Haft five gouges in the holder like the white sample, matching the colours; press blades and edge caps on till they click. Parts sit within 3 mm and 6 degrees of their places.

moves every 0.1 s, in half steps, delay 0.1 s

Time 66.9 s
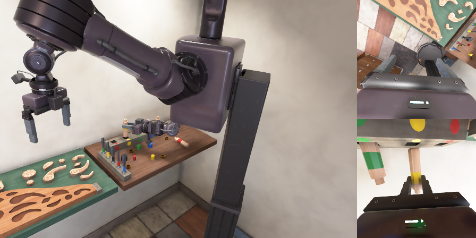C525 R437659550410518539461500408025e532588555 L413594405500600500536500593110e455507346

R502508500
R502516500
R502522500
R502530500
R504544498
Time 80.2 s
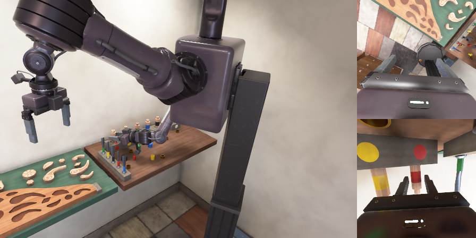C525 R423671536411526538461500408042e519595544 L413594405500600500536500593110e455507346

R534494483500496496500
R541498471499490486500
R541502463498486478497
R538506457498484472500
R534508455499482470500
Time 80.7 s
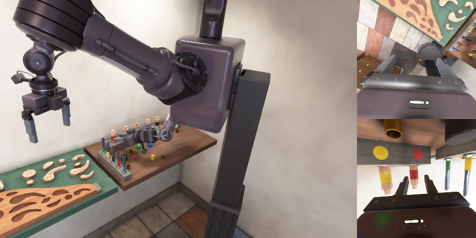C525 R432670530412535532467503406042e523591550 L413594405500600500536500593110e455507346

R534512457497480470500e507462533
R532512456497480470500
R532512456497480470500
R530510456497482470500
R530512456497482470500
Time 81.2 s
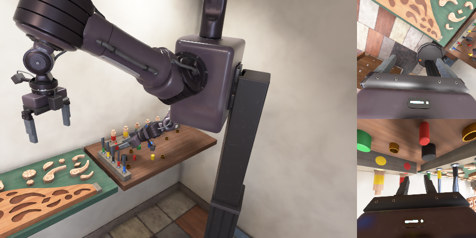C525 R440674518421560516486508401039e526582558 L413594405500600500536500593110e455506346

R528512456497480470500
R530512456497480468500
R528510456497480468500
R526512456499480470500
R526514454499482470500
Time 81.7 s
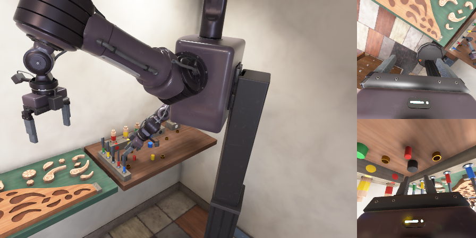C525 R447677506441580502506507400039e526578561 L413594405500600500536500593110e455506346

R524514456497482468500
R519512461497482470500
R517510469498486478500
R512506481499492486500
R507502493
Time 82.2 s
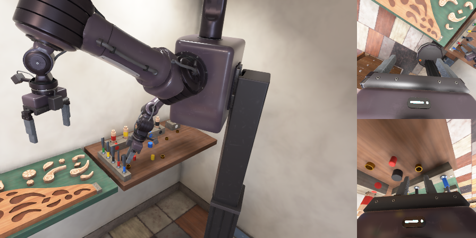C525 R452681495464593492523501403039e518580557 L413594405500600500536500593110e455506346

R504500498500498498500
R504500500
hold
hold
hold
hold
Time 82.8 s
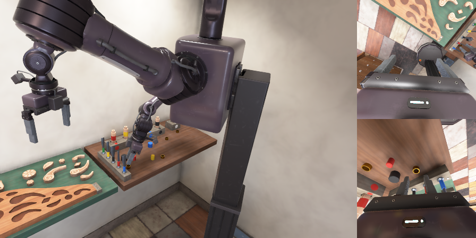C525 R453681494467594491525500403039e517580556 L413594405500600500536500593110e455507346

R502508500
R504520500
R506528500
R504532502
R502528500
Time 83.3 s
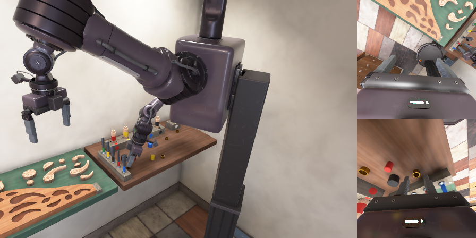C525 R453686494467594491525500403039e517582555 L413594405500600500536500593110e455507346

R502522500
R502512500
hold
hold
R502498500500502500471
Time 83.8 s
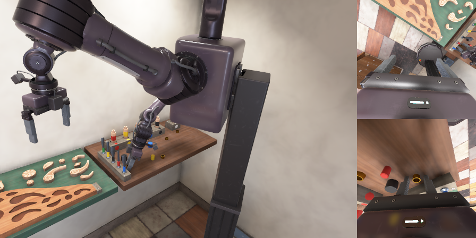C525 R453690494467594491525500403039e516584553 L413594405500600500536500593110e455506346

hold
hold
hold
hold
hold
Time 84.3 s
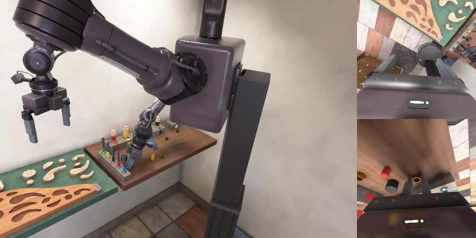C525 R453690494467594492524500403020e516584553 L413594405500600500536500593110e455507346

hold
R502486500
R502468504
R500452522
R495442542
R477436558
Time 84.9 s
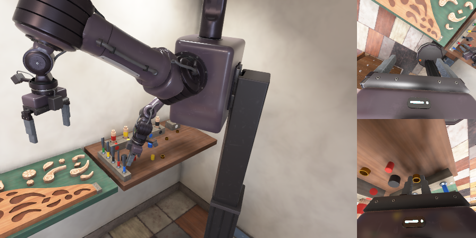C525 R453684496467594492524500403020e518581556 L413594405500600500536500593110e455507346

R462434569
R452436574e496454522
R450440572
R446442574
R446446574
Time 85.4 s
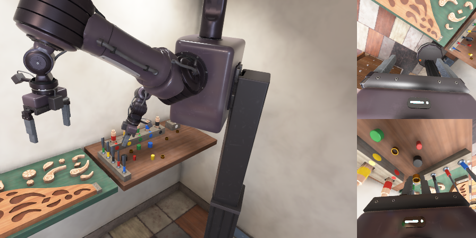C525 R442667514467594491524500403020e519569563 L413594405500600500536500593110e455507346

R442458575
R442474573
R453488558
R469500538
R486502519
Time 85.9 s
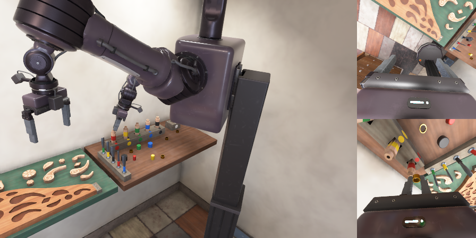C525 R427658533467594491524500403020e515564563 L413594405500600500536500593110e455507346

R498500504
hold
hold
hold
hold
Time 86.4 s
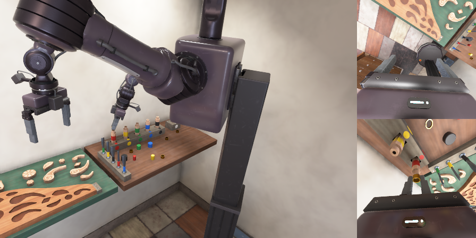C525 R425658536467594492524500403020e514564563 L413594405500600500536500593110e456507346

hold
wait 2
R500500500
R498504500
R500512498
R502516498
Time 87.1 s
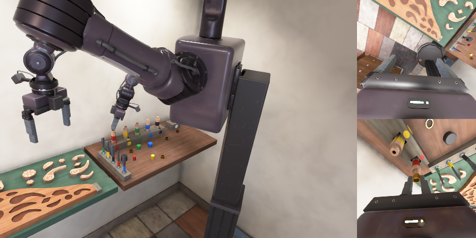C525 R424659536467594492524500403020e513564562 L413594405500600500536500593110e456507346

R502518500
R502516500
R502510498
hold
hold
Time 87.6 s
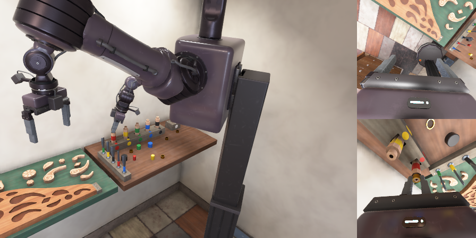C525 R424663535467594492524500403020e513566561 L413594405500600500536500593110e455507346

hold
R504498500500500500520
hold
hold
hold
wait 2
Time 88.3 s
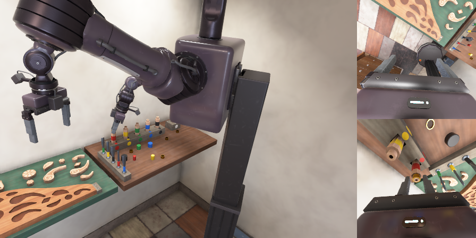C525 R424663535467594492524500403040e513566561 L413594405500600500536500593110e456507346

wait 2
R504492500
R508478503
R518470501
R530472499
R543492494
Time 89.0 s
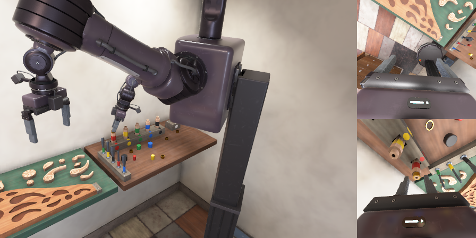C525 R426660536467594492524500403040e515564563 L413594405500600500536500593110e455507346

R557520487
R566546481
R566560481
R560568481
R553570484
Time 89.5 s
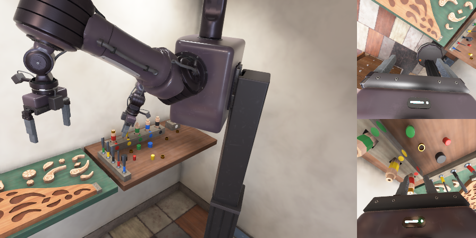C525 R441667532467594492524500403040e525566566 L413594405500600500536500593110e455507346

R543562488
R529542492
R516524495
hold
hold
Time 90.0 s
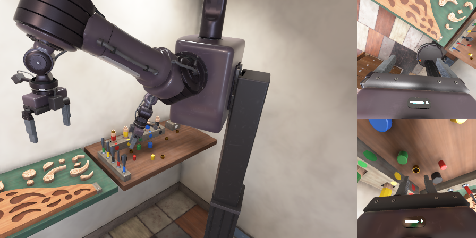C525 R450681530467594492524500403040e528571565 L413594405500600500536500593110e455507346

hold
hold
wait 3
R502508500e490500497
R504520500
R504528500500498500500
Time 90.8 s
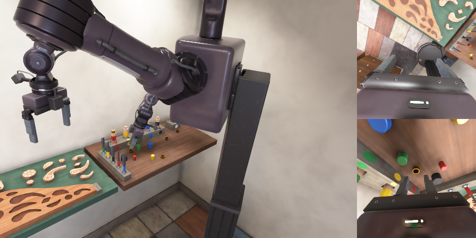C525 R450682530467594492524500403040e528571564 L413594405500600500536500593110e455506346

R504532500
R502528500
R502522500
hold
R502502498
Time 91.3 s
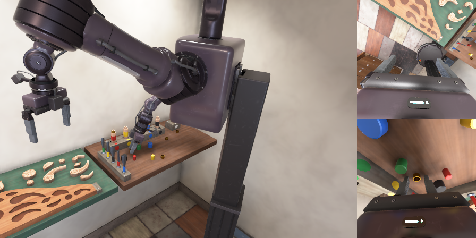C525 R450690530467594491525500403040e525575562 L413594405500600500536500593110e455506346

hold
R502498500500500500469
hold
hold
hold
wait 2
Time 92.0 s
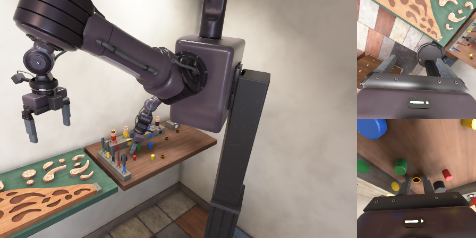C525 R450690530467594491525500403024e525575562 L413594405500600500536500593110e455506346

hold
hold
R502492500
R502478500
R502456502
R500434506
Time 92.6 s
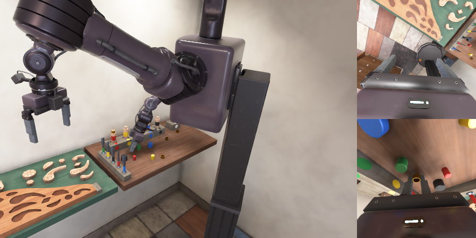C525 R450687530467594491525500403020e526574563 L413594405500600500536500593110e455506346

R497420518
R492412527
R487412535
R482418543
R474436548
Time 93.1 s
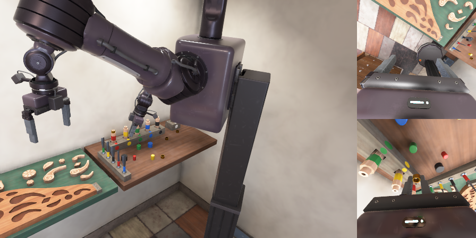C525 R448664537467594491525500403020e532564568 L413594405500600500536500593110e455506346

R465462553
R464484549
R473500536
R482502521
R493500507
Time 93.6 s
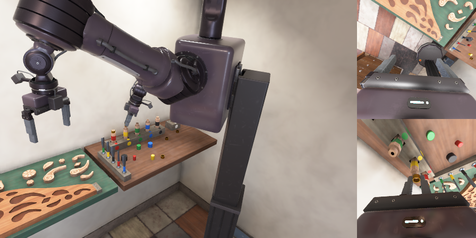C525 R439658549467594491525499403020e529560569 L413594405500600500536500593110e455506346

hold
hold
hold
R502500500
hold
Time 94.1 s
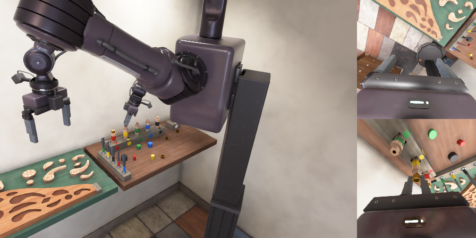C525 R439658550467594491525500403020e529560569 L413594405500600500536500593110e455507346

hold
hold
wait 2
R502502498
R502506498
R502512498
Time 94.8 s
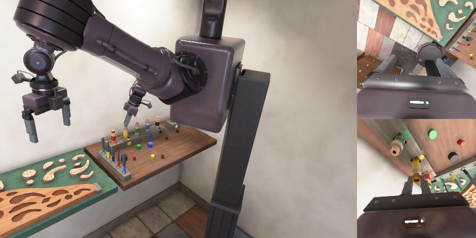C525 R439658550467594491525500403020e529560568 L413594405500600500536500593110e455506346

R502516498
R502518498
R502516498
R502510500
R502502500
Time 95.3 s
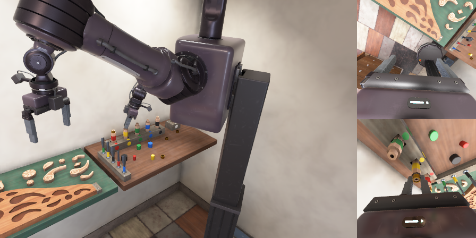C525 R439663549467594491525500403020e527562568 L413594405500600500536500593110e455506346

hold
hold
hold
R502498498
hold
hold
R502498498500500500519
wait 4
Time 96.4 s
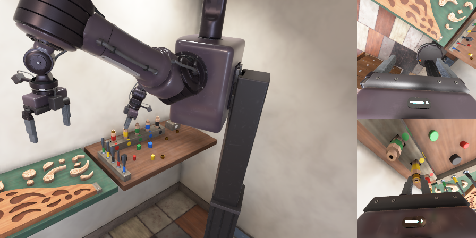C525 R439663549467594491525500403024e527562568 L413594405500600500536500593110e455506346

hold
hold
hold
R504490500
R508478501
R520472498
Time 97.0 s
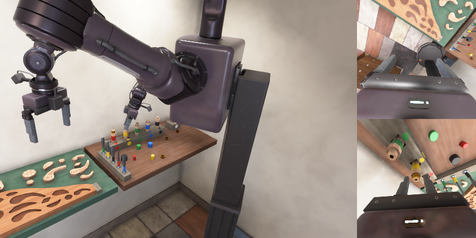C525 R439662549467594491525500403039e528562568 L413594405500600500536500593110e455506346

R537476491
R558492483
R577512468e546490508
R588528459e548492506
R588534455e548496504
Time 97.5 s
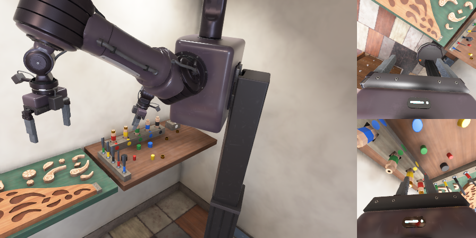C525 R453660544467594491525500403039e538559570 L413594405500600500536500593110e455507346

R586538453e544500502
R586540453e536502499
R584542453
R584542453
R584542453
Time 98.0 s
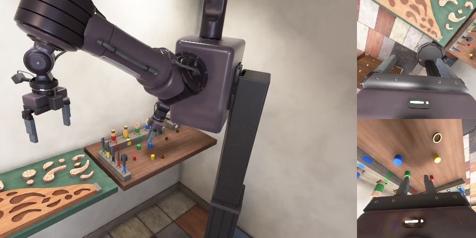C525 R477672532467594491525500403039e549558570 L413594405500600500536500593110e455507346

R582542455
R571536462
R550524472
R529512484
R513506493
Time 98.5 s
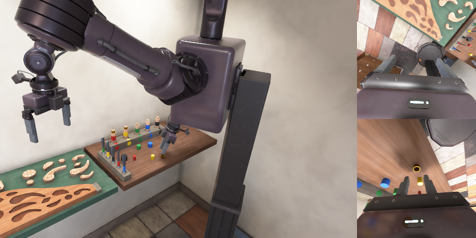C525 R495681522467594491525500403039e555561569 L413594405500600500536500593110e455507346

hold
hold
hold
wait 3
R502508502
R504518502
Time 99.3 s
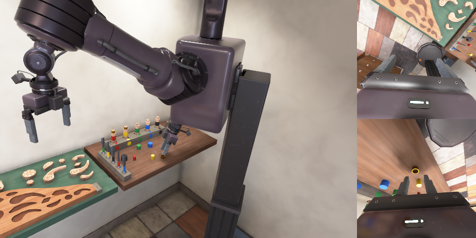C525 R495681522467594491525500403039e555561569 L413594405500600500536500593110e455507346

R504526500500502502500
R502530500
R502528500500500500500
R502522498
R502512500
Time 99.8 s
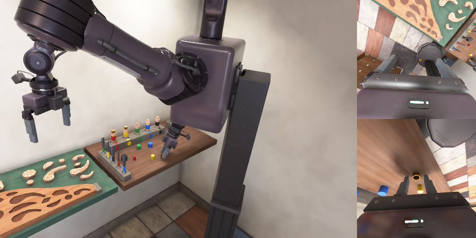C525 R496688522467594491524500403039e552566568 L413594405500600500536500593110e455507346

hold
hold
R502498498500500500470
hold
hold
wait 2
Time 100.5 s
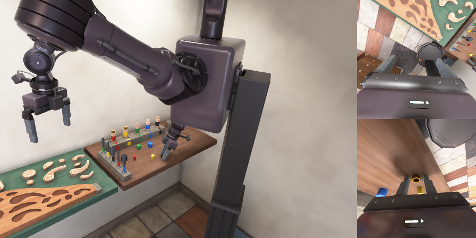C525 R496690522467594491524500403038e552567568 L413594405500600500536500593110e455507346

hold
R502496500
R502484500
R498470502
R487458513
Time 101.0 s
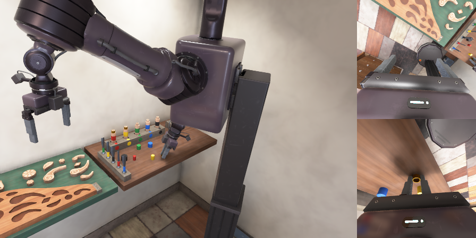C525 R496688522467594491524500403020e552566568 L413594405500600500536500593110e455507346

R474450526
R458444543
R445444554
R441444559
R439446561
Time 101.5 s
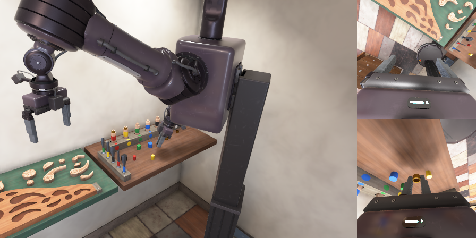C525 R486675531467594491524500403020e556557570 L413594405500600500536500593110e455507346

R439448561
R439450561e478490504
R437454563e471490506
R435458563502500500500
R433470563
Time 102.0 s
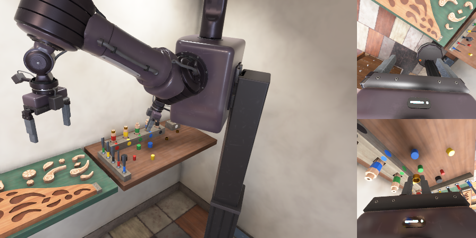C525 R469661549467594491524499403020e552553571 L413594405500600500536500593110e455507346

R437482563
R450494548
R469502530
R487502513
hold
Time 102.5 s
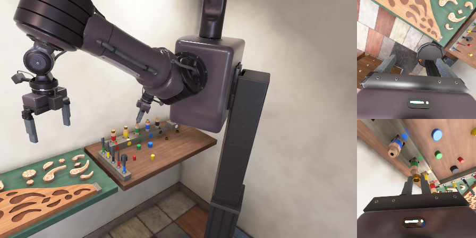C525 R454658563467594492525500403020e543555571 L413594405500600500536500593110e455507346

R502498498
hold
hold
hold
hold
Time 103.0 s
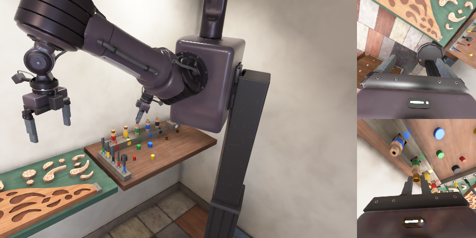C525 R453658563467594492524500403020e542555571 L413594405500600500536500593110e455507346

hold
hold
R500502500
R500506500
R500512498
R500516498
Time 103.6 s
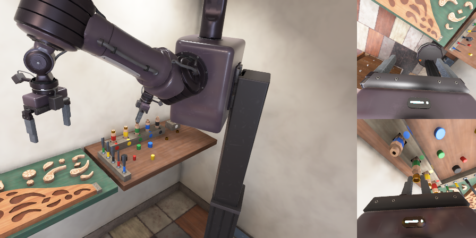C525 R453659564467594492524500403020e542556571 L413594405500600500536500593110e455507346

R502518498
R504518498
R502510498
hold
hold
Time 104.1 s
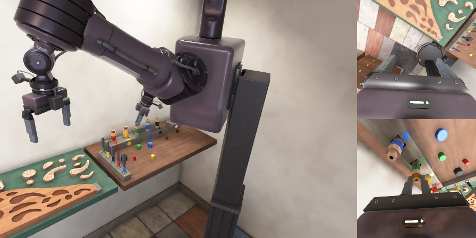C525 R453663564467594492525500403020e540558571 L413594405500600500536500593110e455507346

R502498498500500500519
hold
hold
hold
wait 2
R502496500
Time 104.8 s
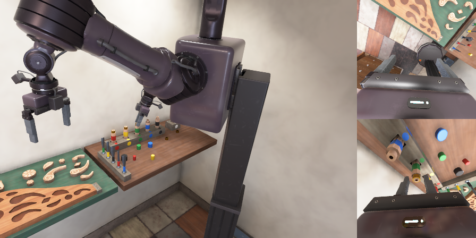C525 R453663563467594492525500403039e540558571 L413594405500600500536500593110e455507346

R506484500
R514472501
R528472498
R545482496
R567502494
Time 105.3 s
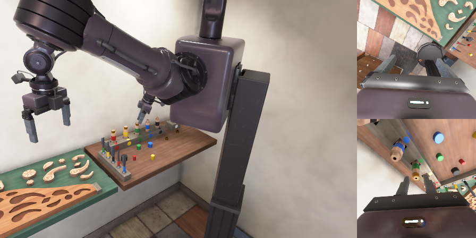C525 R457658564467594492524500403039e544555571 L413594405500600500536500593110e455507346

R587520493
R592534502
R589546511
R583552521
R580554529
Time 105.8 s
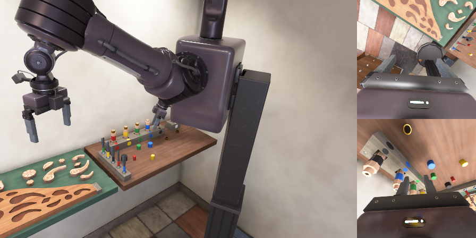C525 R480667565467594492524500403039e558551570 L413594405500600500536500593110e455507346

R576554530
R572552530
R556540521
R537526513
R518512505
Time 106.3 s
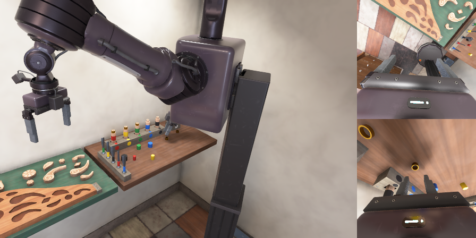C525 R498680573467594492525500403039e562551569 L413594405500600500536500593110e455507346

hold
hold
hold
hold
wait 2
R502508498
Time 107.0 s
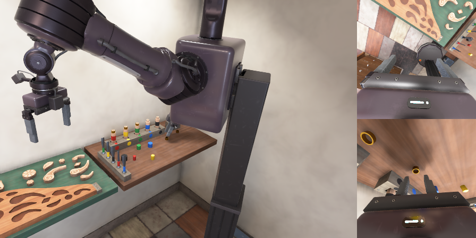C525 R499681573467594492525500403039e562552569 L413594405500600500536500593110e455507346

R502518498
R502528498
R502530498
R500526498
R502520498
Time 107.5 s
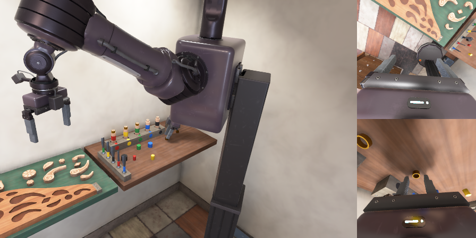C525 R499687573467594492525500403039e559555570 L413594405500600500536500593110e455507346

R502512500
hold
hold
R502496498500500500470
hold
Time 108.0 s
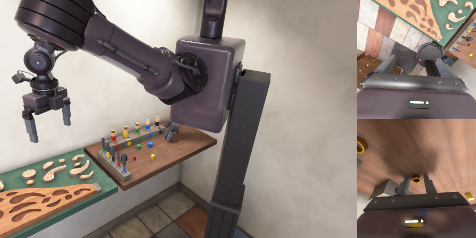C525 R499690573467594492525500403039e558558569 L413594405500600500536500593110e455507346

R500498498
hold
hold
hold
R502496498
R502484498
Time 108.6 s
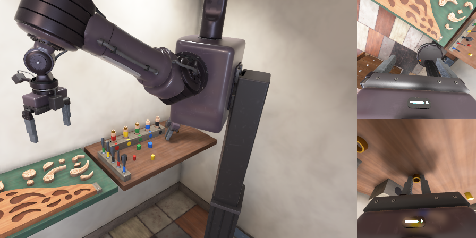C525 R499690573467594492525500403020e558558569 L413594405500600500536500593110e455507346

R500468500
R496444504
R491426509
R484414519
R478412526
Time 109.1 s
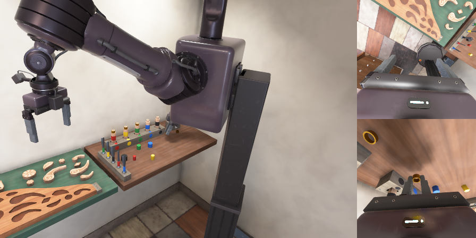C525 R498679575467594492524500403020e563551569 L413594405500600500536500593110e455507346

R469416536
R462426543
R454448546
R450472548
R459490537
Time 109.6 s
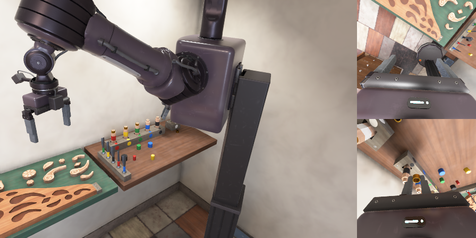C525 R489658585467594492525500403020e566545569 L413594405500600500536500593110e455507347

R472502524
R485502511
hold
hold
hold
